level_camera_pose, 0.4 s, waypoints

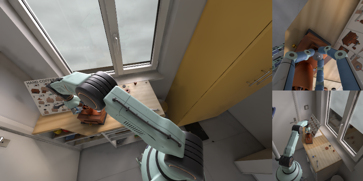R -418 610 333, 1 100 0, -5 0 100, 19, tips 0 -17 145, 17 1 145, -11 16 145. Base. Camera 733, 0 76 65, 100 0 0
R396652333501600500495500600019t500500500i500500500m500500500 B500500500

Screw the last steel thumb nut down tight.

R396652333501600500496500600024t500497500i503501500m497501500
